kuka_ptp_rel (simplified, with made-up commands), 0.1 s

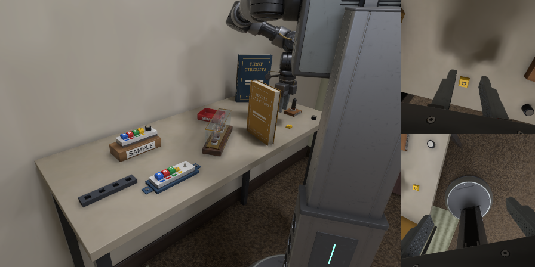R joints 119 6 -118 128 -54 9 -153, 380 -79 283, 0 0 -100, 0 -100 0, 110. L joints 80 24 -112 111 -69 -18 57, 413 172 81, -1 1 -100, 88 -48 -1, 35. Torso joints 926. Camera -782 213 541, 85 24 -46, 27 -96 0

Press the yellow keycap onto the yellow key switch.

R: PTP_REL {A1 -0.04, A2 0.07, A3 -0.05, A4 -0.05, A5 0.01, A6 0.00, A7 -0.12}
L: PTP_REL {A1 -1.24, A2 -1.64, A3 -0.11, A4 -1.07, A5 0.08, A6 -0.88, A7 0.67}
